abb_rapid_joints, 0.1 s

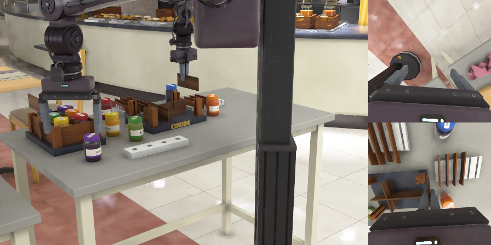R joints -21 126 -53 110 -10 14 -25, 220 -558 158, 0 0 -100, -73 -68 0, 5. L joints 120 80 -130 107 -79 2 -156, 400 422 244, 0 0 -100, 100 -2 0, 110. Torso joints 899. Base. Camera 45 1484 586, 8 -95 -29, -100 -8 -2
T_ROB_R: MoveAbsJ [-20.7,125.9,-53.3,110.1,-10.0,13.8,-24.5], vmax, fine, tool0;
T_ROB_R: g_MoveTo 4.8;
T_ROB_L: MoveAbsJ [120.3,80.2,-129.9,106.7,-79.0,1.9,-156.2], vmax, fine, tool0;
T_ROB_L: g_MoveTo 110.0;
Set_torso [899.2];
Set_base [0.0,0.0,0.0];

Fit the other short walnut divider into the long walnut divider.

T_ROB_R: MoveAbsJ [-22.3,125.9,-43.2,115.6,-16.7,8.9,-19.1], vmax, fine, tool0;
T_ROB_R: g_MoveTo 0.0;
T_ROB_L: MoveAbsJ [120.2,80.2,-129.9,106.7,-78.9,1.8,-156.2], vmax, fine, tool0;
Set_torso [900.1];
